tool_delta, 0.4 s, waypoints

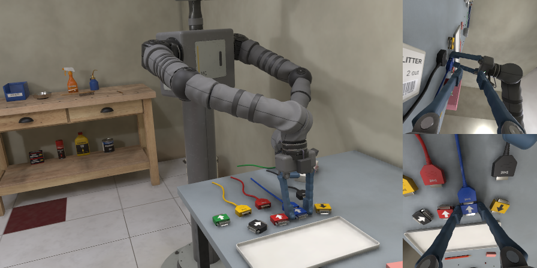R 235 475 808, 5 99 -12, 93 0 36, 39. L 258 405 949, -12 0 -99, 0 -100 0, 38. Camera 492, -2 29 96, 100 6 0

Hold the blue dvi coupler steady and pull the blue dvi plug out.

R499500493500500500490 L500500500500500500501
